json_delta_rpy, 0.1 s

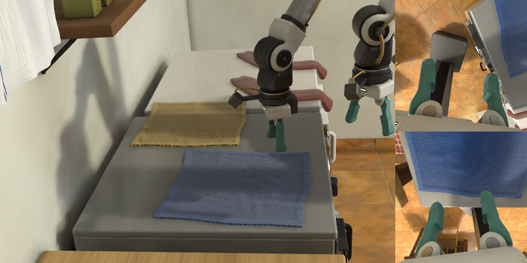R 466 -255 994, -1 0 -100, -49 -87 0, 54. L 397 -66 1069, 0 0 -100, 0 -100 0, 72. Camera 1242 566 1566, -51 -74 -43, -79 60 -9

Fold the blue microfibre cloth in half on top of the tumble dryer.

{"right": {"position": {"x": 14.7, "y": 13.7, "z": -11.1}, "rotation": {"roll": 0.3, "pitch": 0.2, "yaw": -3.5}}}
